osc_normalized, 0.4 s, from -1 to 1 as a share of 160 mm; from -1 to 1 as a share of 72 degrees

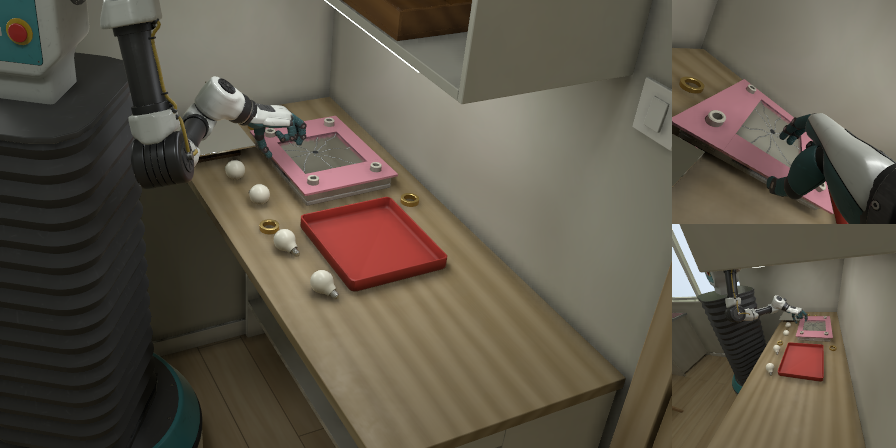R 313 -414 75, 17 -26 -95, 55 -77 31, 60, tips 15 10 124, 24 84 125, 6 84 125, -10 40 66, -21 39 59. Base. Camera -1415 -756 1033, 83 10 -55, 16 -99 6

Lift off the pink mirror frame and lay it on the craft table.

[0.001, -0.005, -0.003, 0.000, 0.000, 0.000, -0.25, 0.000, 0.000, 0.000, 0.000, 0.000, 0.000, 0.000, 0.000, 0.000, 0.000, 0.000, 0.000, 0.000, 0.000, 0.000, 0.000, 0.000, 0.000]
